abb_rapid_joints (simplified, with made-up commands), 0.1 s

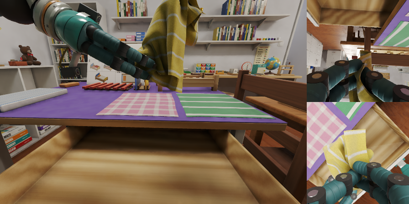R joints 138 50 -70 92 115 -104 -148, 460 -37 1064, 0 0 -100, -70 -71 0, 0, tips 0 -4 146, 12 2 147, -12 4 147. L joints 98 83 -74 127 -43 27 35, 422 33 925, 1 -88 -47, 100 1 0, 0, tips 0 7 146, 12 -2 147, -12 -2 147. Torso joints 367. Base. Head 3 17. Camera 186 5 934, 95 5 -30, 5 -100 0
T_ROB_R: MoveAbsJ [138.1,49.7,-70.3,91.9,115.1,-104.0,-148.0], v10, fine, tool0;
T_ROB_R: g_MoveTo 0.0;
T_ROB_R: Set_thumb [0.0,-4.4,146.1];
T_ROB_R: Set_index [11.5,1.9,146.8];
T_ROB_R: Set_middle [-11.5,4.3,147.0];
T_ROB_L: MoveAbsJ [98.1,83.4,-73.7,126.8,-43.3,27.3,35.3], v10, fine, tool0;
T_ROB_L: g_MoveTo 0.0;
T_ROB_L: Set_thumb [0.0,7.3,146.1];
T_ROB_L: Set_index [11.5,-2.3,147.3];
T_ROB_L: Set_middle [-11.5,-1.8,147.3];
Set_torso [366.8];
Set_base [0.0,0.0,0.0];
Set_head [2.9,17.2];

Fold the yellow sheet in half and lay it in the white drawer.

T_ROB_R: MoveAbsJ [138.3,50.1,-71.3,92.8,115.7,-103.1,-141.2], v40, fine, tool0;
T_ROB_R: Set_thumb [0.0,24.0,127.0];
T_ROB_R: Set_index [11.5,-20.2,134.0];
T_ROB_R: Set_middle [-11.5,-17.8,134.8];
T_ROB_L: MoveAbsJ [101.0,86.3,-74.1,126.9,-41.0,30.5,35.4], v150, fine, tool0;
T_ROB_L: Set_thumb [0.0,-21.3,128.0];
T_ROB_L: Set_index [11.5,20.9,134.0];
T_ROB_L: Set_middle [-11.5,21.1,133.9];
Set_base [0.0,0.1,0.0];
